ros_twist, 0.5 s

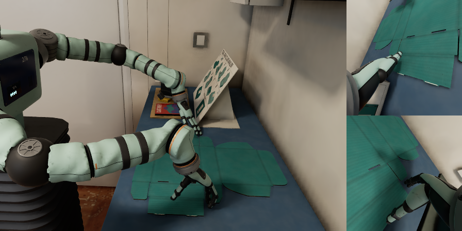R 627 -231 890, -25 -3 -97, 96 12 -25, 81, tips 13 -10 103, 18 89 104, 3 90 105. L 603 223 871, -19 14 -97, -79 57 24, 26, tips 47 -87 63, 23 -121 80, 4 -129 85. Base. Camera 578 -764 1382, -1 91 -42, 100 2 2

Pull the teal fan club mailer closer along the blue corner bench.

right_twist: {linear: {x: -0.065, y: 0.021, z: -0.014}, angular: {x: 0.00, y: 0.00, z: -0.02}}
right_gripper: {position: 0.081}
right_thumb: {thumb_x: 0.000, thumb_y: 0.000, thumb_z: 0.000}
right_index: {index_x: 0.000, index_y: 0.000, index_z: 0.000}
right_middle: {middle_x: 0.000, middle_y: 0.000, middle_z: 0.000}
left_twist: {linear: {x: -0.062, y: -0.011, z: 0.005}, angular: {x: -0.01, y: 0.00, z: -0.01}}
left_gripper: {position: 0.023}
left_thumb: {thumb_x: 0.000, thumb_y: 0.000, thumb_z: 0.000}
left_index: {index_x: -0.001, index_y: 0.001, index_z: 0.001}
left_middle: {middle_x: 0.000, middle_y: 0.000, middle_z: 0.000}
cmd_vel: {linear: {x: 0.000, y: 0.000}, angular: {z: 0.000}}
